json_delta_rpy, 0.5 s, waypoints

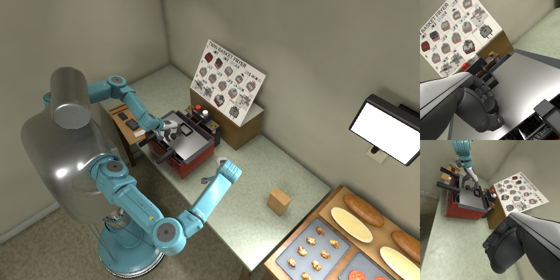R 402 -420 1131, 0 0 -100, 64 77 0, 0, tips 21 44 81, 17 48 124, 6 44 75. L 442 -9 980, 5 -4 -100, -100 -5 -5, 44, tips 15 -16 124, 21 -75 125, 4 -75 125. Base. Camera -28 -849 2139, 41 47 -78, 75 -66 -1

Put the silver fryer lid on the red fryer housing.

{"right": {"position": {"x": 0.0, "y": 0.0, "z": 0.1}, "thumb": {"thumb_x": -0.1, "thumb_y": -0.1, "thumb_z": -0.1}, "index": {"index_x": 0.0, "index_y": 0.8, "index_z": 0.2}, "middle": {"middle_x": 0.0, "middle_y": 0.0, "middle_z": -0.1}}, "left": {"position": {"x": -0.2, "y": 0.0, "z": 18.2}, "thumb": {"thumb_x": 0.7, "thumb_y": 0.4, "thumb_z": 1.1}, "index": {"index_x": -0.3, "index_y": 0.5, "index_z": 0.6}, "middle": {"middle_x": 0.0, "middle_y": 0.7, "middle_z": -0.2}}}
